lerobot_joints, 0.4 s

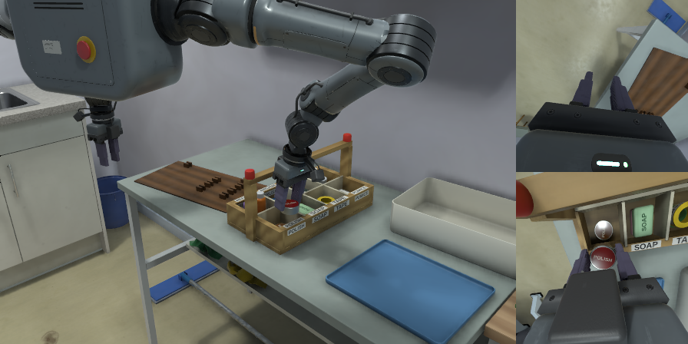R joints 47 78 -91 129 -47 -25 55, 259 -291 129, 7 20 -98, 95 -33 0, 48. L joints 78 71 -122 134 -59 -31 54, 234 310 147, -1 0 -100, 100 -2 -1, 34. Torso joints 564. Base. Camera -674 -751 666, 79 46 -40, 49 -87 -3
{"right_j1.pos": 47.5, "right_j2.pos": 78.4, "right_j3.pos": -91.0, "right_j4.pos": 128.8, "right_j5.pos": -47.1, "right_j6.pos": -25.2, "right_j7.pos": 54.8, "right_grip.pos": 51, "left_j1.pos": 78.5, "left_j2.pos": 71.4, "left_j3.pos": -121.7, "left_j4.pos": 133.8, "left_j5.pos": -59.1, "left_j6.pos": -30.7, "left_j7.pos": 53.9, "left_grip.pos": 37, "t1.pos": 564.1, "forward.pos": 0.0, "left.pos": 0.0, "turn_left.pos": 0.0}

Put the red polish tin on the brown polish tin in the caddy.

{"right_j1.pos": 49.0, "right_j2.pos": 70.9, "right_j3.pos": -93.4, "right_j4.pos": 125.1, "right_j5.pos": -47.3, "right_j6.pos": -27.9, "right_j7.pos": 57.8, "right_grip.pos": 45, "left_j1.pos": 78.6, "left_j2.pos": 71.5, "left_j3.pos": -121.6, "left_j4.pos": 133.9, "left_j5.pos": -59.2, "left_j6.pos": -30.6, "left_j7.pos": 53.9, "left_grip.pos": 37, "t1.pos": 563.1, "forward.pos": -0.1, "left.pos": 0.1, "turn_left.pos": 0.0}
